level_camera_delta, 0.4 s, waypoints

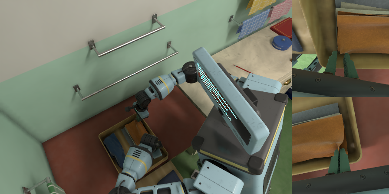R -81 1164 608, -17 98 -11, -53 0 85, 2. L 33 1157 398, 22 97 11, -33 -3 94, 18. Base. Camera 1220, -3 83 55, 100 3 0

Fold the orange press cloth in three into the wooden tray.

R500481502496498502519 L501481499502505501500 B500500500
